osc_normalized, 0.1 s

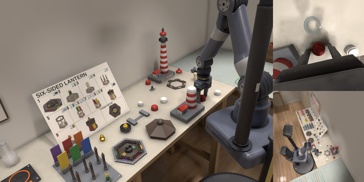R 358 57 16, -1 0 -100, 41 -91 0, 63. Base. Camera -595 733 772, 82 -25 -52, -34 -94 -8

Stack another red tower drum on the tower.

[-0.005, -0.001, -0.003, 0.000, 0.000, 0.000, 0.38, 0.000, 0.000, 0.000]
